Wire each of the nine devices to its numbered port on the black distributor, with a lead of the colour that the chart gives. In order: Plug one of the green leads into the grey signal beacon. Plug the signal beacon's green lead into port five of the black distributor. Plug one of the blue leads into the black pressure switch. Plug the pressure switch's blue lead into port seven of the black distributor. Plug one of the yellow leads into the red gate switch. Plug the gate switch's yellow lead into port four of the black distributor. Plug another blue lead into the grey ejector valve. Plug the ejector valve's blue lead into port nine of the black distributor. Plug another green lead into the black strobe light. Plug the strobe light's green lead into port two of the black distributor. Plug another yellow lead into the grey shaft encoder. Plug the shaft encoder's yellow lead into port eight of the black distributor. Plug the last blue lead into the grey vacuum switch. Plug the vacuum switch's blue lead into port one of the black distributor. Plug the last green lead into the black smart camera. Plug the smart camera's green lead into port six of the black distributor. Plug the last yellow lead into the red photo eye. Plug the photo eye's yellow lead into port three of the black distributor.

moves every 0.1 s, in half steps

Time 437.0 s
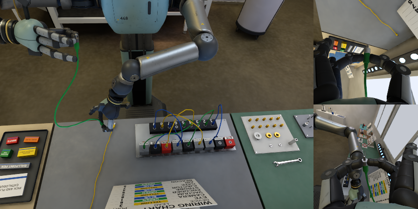C556 R451589364599514504508466406006t500486628i523588641m500509630r477578645e347600436 L452689351457586472547495412007t500515629i523423645m500490630r477421645e552615397

hold
R505496505 L503496505
R505496505
R505498505
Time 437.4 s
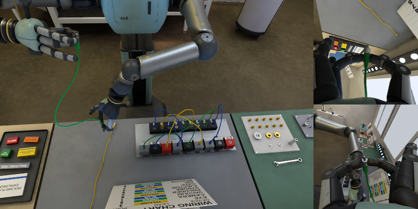C556 R452588364599514504508466406006t500486628i523588641m500509630r477578645e347600436 L452689351457586472547495412007t500515629i523423645m500490630r477421645e553615397

hold
hold
hold
B500503500
B500513500
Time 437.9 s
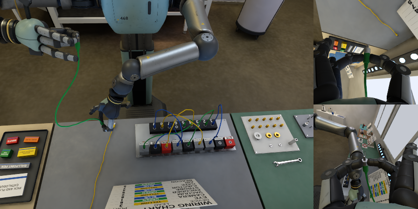C556 R452589364599513504508466406006t500486628i523588641m500509630r477578645e347600436 L452689351457586472547495412007t500515629i523423645m500490630r477421645e553615397

B500526500
B500539500
B500550501
B500558501
